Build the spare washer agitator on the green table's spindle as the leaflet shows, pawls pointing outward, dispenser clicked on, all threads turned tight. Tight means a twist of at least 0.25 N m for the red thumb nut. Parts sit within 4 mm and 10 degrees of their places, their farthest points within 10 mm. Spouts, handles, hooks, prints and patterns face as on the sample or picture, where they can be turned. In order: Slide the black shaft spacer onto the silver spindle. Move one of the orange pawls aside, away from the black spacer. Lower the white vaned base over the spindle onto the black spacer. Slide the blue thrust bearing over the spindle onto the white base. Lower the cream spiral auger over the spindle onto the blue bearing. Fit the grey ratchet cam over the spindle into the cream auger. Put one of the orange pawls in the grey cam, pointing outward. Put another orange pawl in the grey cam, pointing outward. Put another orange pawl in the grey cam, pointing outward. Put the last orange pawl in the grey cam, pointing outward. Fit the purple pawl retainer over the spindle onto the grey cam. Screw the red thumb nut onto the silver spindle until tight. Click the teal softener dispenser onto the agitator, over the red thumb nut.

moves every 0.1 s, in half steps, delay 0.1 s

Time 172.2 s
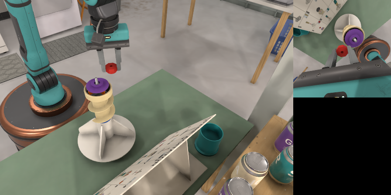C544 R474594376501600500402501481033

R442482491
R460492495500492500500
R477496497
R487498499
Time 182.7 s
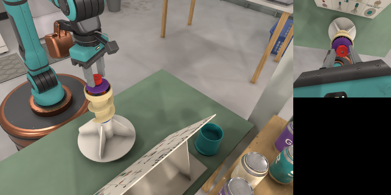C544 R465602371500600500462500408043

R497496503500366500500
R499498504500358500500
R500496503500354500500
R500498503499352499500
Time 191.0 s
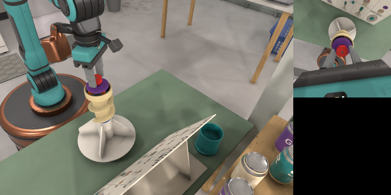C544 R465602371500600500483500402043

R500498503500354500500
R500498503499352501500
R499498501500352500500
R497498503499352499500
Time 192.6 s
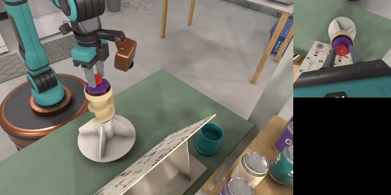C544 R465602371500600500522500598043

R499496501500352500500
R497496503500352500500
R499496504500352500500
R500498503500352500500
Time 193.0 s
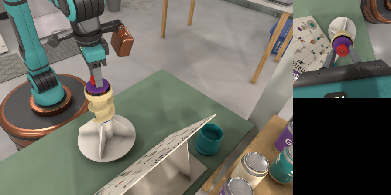C544 R465602371500600500447500585043

R500498503500352500500
R499498501500356500500
R499498501500372500500
R499498501500396500500
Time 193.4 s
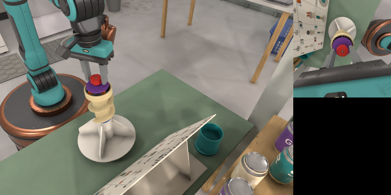C544 R465602371500600500403500523043

R499498501500430500500
hold
hold
hold
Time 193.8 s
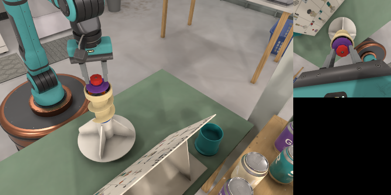C544 R465602371500600500403500477043

R500496503
R500496503500500500488
hold
hold
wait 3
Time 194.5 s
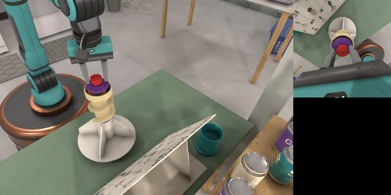C544 R465602371500600500403500475043

hold
hold
R500498503500504500500
R500498503499524499497
R500498503500550500500
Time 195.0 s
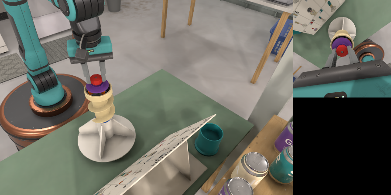C544 R465602371500600500403500475033

R500498503500586500500
R500498503500616500500
R500498503500636500500
R500498503500646500500
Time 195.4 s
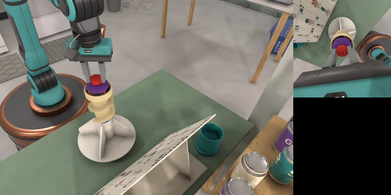C544 R465602371500600500400500509033

R501498501500648500500
R501498501500648500500
R501498501500648500500
R501498501500650500500
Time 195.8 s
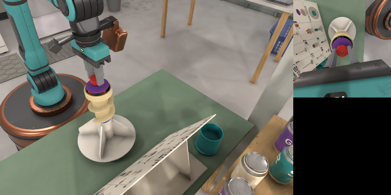C544 R464602371500600500435500576033

R501498501500650500500
R501498501500650500500
R501498501500648500500
R501498501500648500500
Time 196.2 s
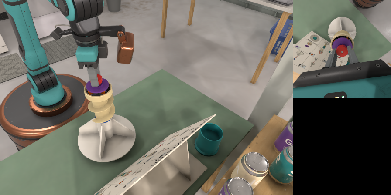C544 R464602371500600500507500600033

R501498501500648500500
R501498501500650500500
R501498501500650500500
R501498501500650500500
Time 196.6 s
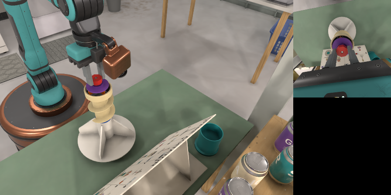C544 R464602371500600500575500567033

R501498501500650500500
R501498501500650500500
R501498501500648500500
R500498500500648500500
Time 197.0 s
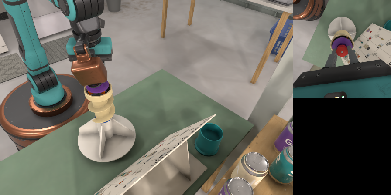C544 R465602371500600500600500494033

R500498500501648499500
R500498500501650499500
R500498500501650499500
R500498500500650500500
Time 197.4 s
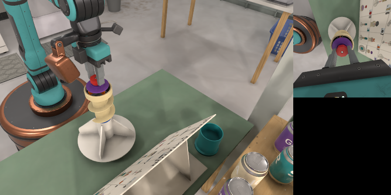C544 R465602371500600500567500426033

R500498500500650500500
R500498500500646500500
R500498500500630500500
R499498501500606500500
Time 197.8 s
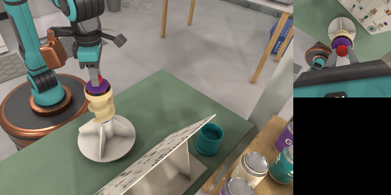C544 R465602371500600500496500400033

R500498503500570500500
hold
R500498503500516500500
hold
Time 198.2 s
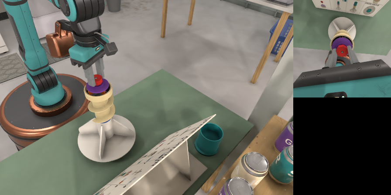C544 R465602371500600500452500413033

hold
hold
R500498503500500500510
hold
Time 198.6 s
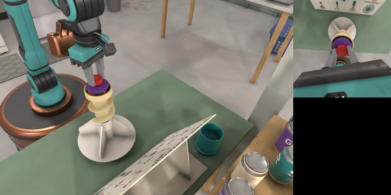C544 R465602371500600500450500414033

hold
R499498501
R499498501500496500500
R499498501500476500500
R499498501500450500500
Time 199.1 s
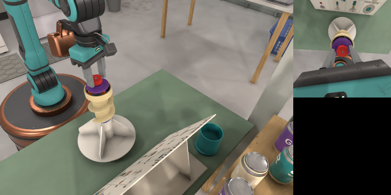C544 R465602371500600500450500414043

R499498501499414499500
R499496501499386499500
R499496501500366500500
R500496503500358500500
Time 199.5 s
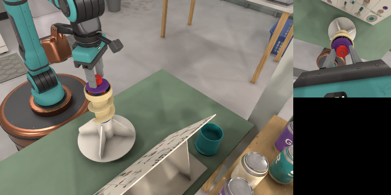C544 R465603371500600500483500401043

R500498503500354500500
R500498503500352500500
R497498503500352500500
R497498503499352499500
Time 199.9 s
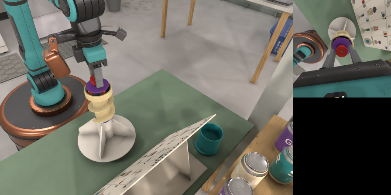C544 R465602371500600500555500417043

R499498501499352499500
R499498501499352499500
R499496501500352500500
R500496503500354500500
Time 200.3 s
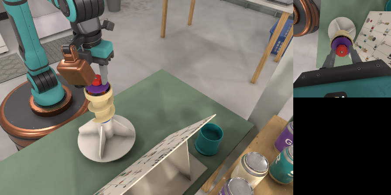C544 R465603371500600500598500480043

R500496503500354500500
R500498503500352500500
R499498501500352500500
R499498501500352500500
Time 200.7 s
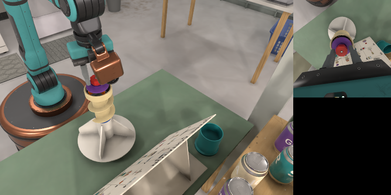C544 R465602371500600500584500554043

R499498501501352499500
R499498501501352499500
R497498503501352499500
R499498501500352500500
